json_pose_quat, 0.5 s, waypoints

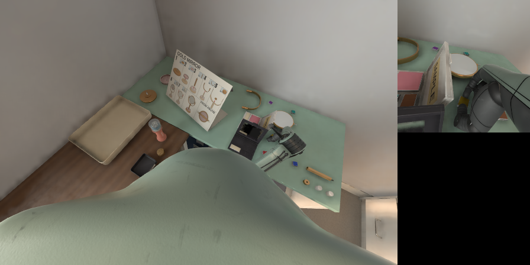R 510 -370 11, 24 19 -95, 63 -77 0, 9, tips 23 36 129, 24 74 131, 8 53 79, -13 50 71. Base. Camera 94 9 719, 47 7 -88, 15 -99 0
{"arm": {"position": [0.510, -0.370, 0.011], "rotation": [0.051, -0.930, -0.333, -0.145], "gripper": 0.009, "thumb": [0.023, 0.036, 0.129], "index": [0.024, 0.074, 0.131], "middle": [0.008, 0.053, 0.079], "ring": [-0.013, 0.050, 0.071]}, "base": [0.000, 0.000, 0.000]}

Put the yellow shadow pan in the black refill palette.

{"arm": {"position": [0.436, -0.316, 0.036], "rotation": [0.043, -0.892, -0.436, -0.112], "gripper": 0.000, "thumb": [0.023, 0.040, 0.127], "index": [0.025, 0.069, 0.129], "middle": [0.008, 0.054, 0.080]}}
